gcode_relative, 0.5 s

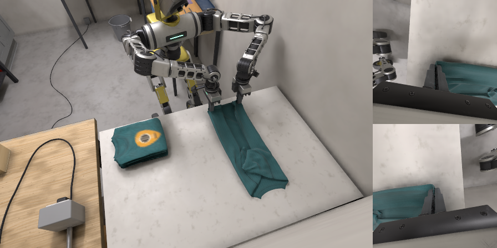R 468 23 45, 14 -2 -99, -98 14 -14, 4. L 487 181 45, 14 -2 -99, 98 -14 14, 4. Base. Camera 1007 -344 856, -52 22 -83, 43 90 -3

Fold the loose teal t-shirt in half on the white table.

T1 G91 G1 X-23.5 Y-6.5 Z31.8 A-0.3 B-2.2 C-0.1 S0.0
T2 G91 G1 X-21.7 Y-6.8 Z32.2 A-0.2 B-2.0 C0.0 S0.0
